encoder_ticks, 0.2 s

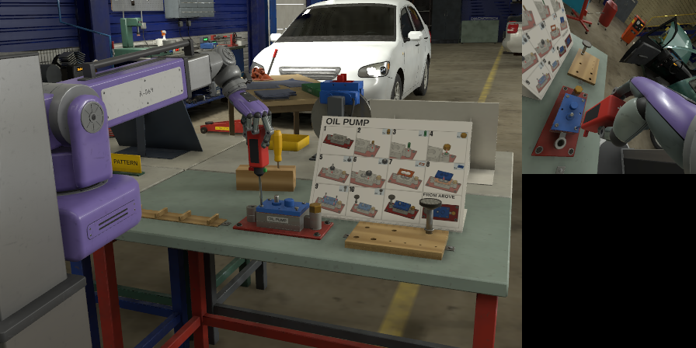R joints 8 95 83 -37 -101 99, 584 -191 245, 3 -1 -100, -38 -93 -1, 35, tips 11 19 122, 25 68 123, 8 71 123, -8 29 64, -17 31 56. Torso joints 659. Base. Camera -799 -708 563, 90 34 -27, 34 -94 -3
2144,3127,83,1632,902,3177,35,11,19,122,25,68,123,8,71,123,-8,29,64,-17,31,56,659,0,0,2048

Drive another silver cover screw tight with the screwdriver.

2145,3126,84,1634,896,3184,20,30,60,103,21,49,118,5,48,113,-8,28,64,-16,31,57,659,0,0,2048
